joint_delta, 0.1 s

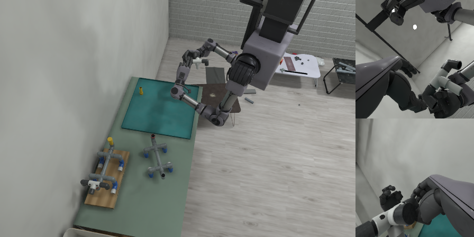R joints 7 5 96 103 -72 -10, 454 -30 326, -33 94 -5, 87 32 38, 25, tips 11 27 123, 22 69 126, 5 65 127, -12 43 55, -28 40 51. L joints 1 5 100 125 -73 -103, 434 19 353, 37 -93 -7, 18 15 -97, 73, tips 14 -3 124, 24 -91 125, 5 -91 126, -11 -40 66, -27 -38 59. Torso joints 586. Base. Camera -116 1089 1428, 28 -50 -82, -85 -53 3

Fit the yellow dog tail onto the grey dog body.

R500499500498500501485t506527491i499484496m500487495r500500500l500500500 L500501500501500500501t500500500i500500500m500500500r500500500l500500500 B500501501
